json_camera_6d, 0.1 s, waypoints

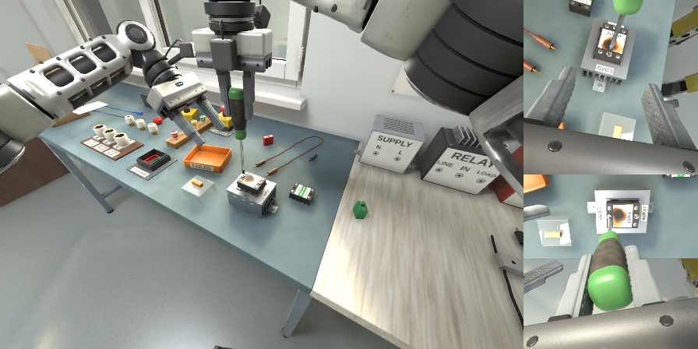R -43 -121 356, 0 74 67, 96 19 -21, 29. L -117 -96 426, 60 75 28, -44 60 -67, 64. Base. Head 6 42. Camera 398, 0 -74 -67
{"right": {"position": [-0.043, -0.121, 0.356], "rotation": [0.285, -0.643, 0.711, 0.959, 0.190, -0.212], "gripper": 0.029}, "left": {"position": [-0.117, -0.096, 0.426], "rotation": [0.665, -0.281, -0.692, -0.439, 0.602, -0.667], "gripper": 0.064}, "base": [0.000, 0.000, 0.000], "head": [0.108, 0.734]}

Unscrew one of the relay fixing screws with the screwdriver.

{"right": {"position": [-0.043, -0.120, 0.355], "rotation": [0.853, -0.348, 0.390, 0.522, 0.574, -0.631], "gripper": 0.018}, "left": {"position": [-0.117, -0.095, 0.426], "rotation": [0.665, -0.282, -0.692, -0.437, 0.604, -0.666], "gripper": 0.064}, "base": [0.000, 0.000, 0.000], "head": [0.116, 0.729]}
